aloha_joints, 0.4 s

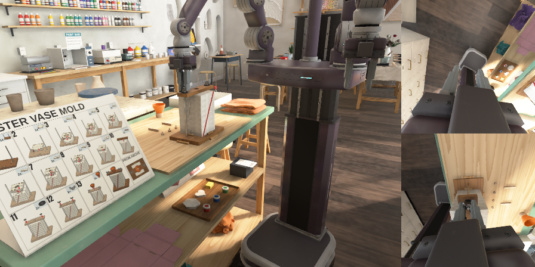R joints 19 19 24 99 1 38 -35, 423 -307 1100, 0 1 -100, 27 -96 -1, 16. L joints 20 -3 31 112 0 42 0, 340 289 1155, -1 -1 -100, 35 -94 0, 42. Torso joints 852. Base. Camera 1225 486 1307, -70 -63 -34, -66 75 -3
[0.350, -0.060, 0.533, 1.947, 0.005, 0.731, 0.004, 0.45, 0.324, 0.338, 0.424, 1.720, 0.022, 0.664, -0.619, 0.17, 0.852, 0.000, 0.000, 0.000]

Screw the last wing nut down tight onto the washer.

[0.350, -0.060, 0.533, 1.948, 0.005, 0.731, 0.004, 0.45, 0.325, 0.339, 0.423, 1.719, 0.023, 0.665, 0.104, 0.13, 0.852, 0.000, 0.000, 0.000]
